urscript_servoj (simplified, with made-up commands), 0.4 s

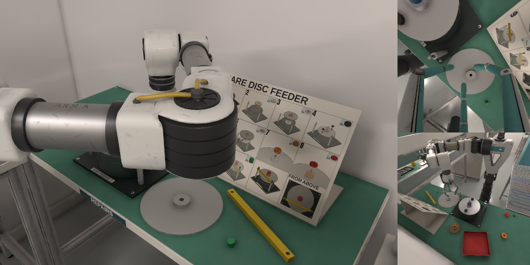R joints 93 64 -91 110 -89 91 -64, 450 -257 119, 0 0 -100, 35 -94 0, 57, tips 0 -35 200, 30 18 200, -30 17 200. Torso joints 373. Base. Camera -65 -774 627, 67 53 -51, 62 -78 0
servoj([1.6301, 1.1154, -1.5831, 1.9236, -1.5539, 1.5801, -1.1236])
rq_move(172)
set_thumb([0.000, -0.035, 0.200])
set_index([0.030, 0.018, 0.200])
set_middle([-0.030, 0.017, 0.200])
set_torso([0.373])
set_base([0.000, 0.000, 0.0000])

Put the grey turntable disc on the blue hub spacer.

servoj([1.5256, 1.2256, -1.6224, 1.9069, -1.6390, 1.4702, -1.6181])
rq_move(171)
set_index([0.031, 0.018, 0.200])
set_base([0.000, 0.000, -0.0001])
